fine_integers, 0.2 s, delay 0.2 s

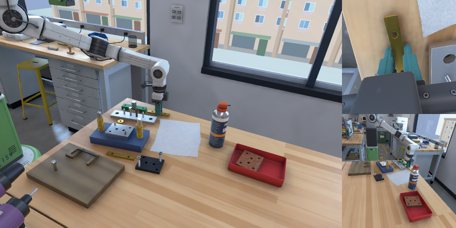R 826 315 17, 0 0 -100, 15 -99 0, 17. Base. Camera 1281 -687 667, -31 80 -51, 92 38 4
82557,31451,1661,31295,2346,-52,1725,0,0,0

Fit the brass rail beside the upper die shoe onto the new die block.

81271,26430,8111,31288,2361,-25,930,-2,2,1
